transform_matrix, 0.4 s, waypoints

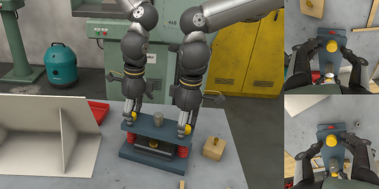R 596 -52 138, 0 -1 -100, -100 1 0, 45, tips 0 -33 145, 23 30 146, 0 30 146, -23 103 129. L 596 109 138, 0 -1 -100, 100 -1 0, 45, tips 0 32 145, 23 -31 146, 0 -31 146, -23 -103 129. Base. Camera 1183 179 610, -80 -28 -53, -34 94 2
right matrix: -0.007 -1.000 -0.003 0.596 -1.000 0.007 -0.007 -0.052 0.007 0.003 -1.000 0.138; gripper: 0.045; thumb: 0.000 -0.033 0.145; index: 0.023 0.030 0.146; middle: 0.000 0.030 0.146; ring: -0.023 0.103 0.129
left matrix: 0.006 1.000 -0.001 0.596 1.000 -0.006 -0.007 0.109 -0.007 -0.001 -1.000 0.138; gripper: 0.045; thumb: 0.000 0.032 0.145; index: 0.023 -0.031 0.146; middle: 0.000 -0.031 0.146; ring: -0.023 -0.103 0.129
base: 0.000 0.000 0.000

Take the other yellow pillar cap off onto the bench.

right matrix: -0.007 -1.000 -0.004 0.596 -1.000 0.007 -0.007 -0.052 0.007 0.004 -1.000 0.138; gripper: 0.021; thumb: 0.000 -0.019 0.145; index: 0.023 0.017 0.146; middle: 0.000 0.017 0.146
left matrix: 0.005 1.000 -0.002 0.597 1.000 -0.005 -0.007 0.109 -0.007 -0.002 -1.000 0.138; gripper: 0.021; thumb: 0.000 0.019 0.145; index: 0.023 -0.017 0.146; middle: 0.000 -0.018 0.147
